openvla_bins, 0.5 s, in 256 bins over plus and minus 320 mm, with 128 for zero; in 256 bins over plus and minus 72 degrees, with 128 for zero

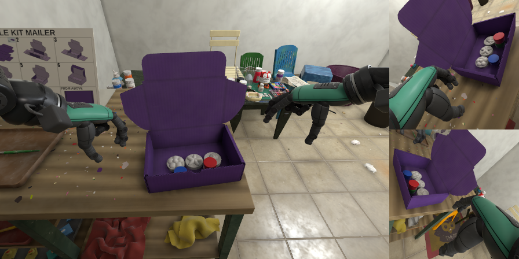R 227 -4 440, -13 71 69, -75 -53 40, 88, tips 15 -5 124, 24 98 126, 6 98 125, -10 40 66, -22 39 60. L -193 42 410, 0 77 64, -50 56 -66, 44, tips 15 -17 125, 24 -76 126, 6 -76 125, -10 -41 65, -22 -39 59. Base. Head -2 26. Camera 1204, 1 -77 -64

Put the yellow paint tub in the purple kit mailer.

128 128 128 128 128 128 234 128 128 128 128 128 128 128 128 128 128 128 128 128 128 128 74 130 127 129 89 97 118 128 128 128 128 128 128 128 128 128 128 128 128 128 128 128 128 128 128 128 128
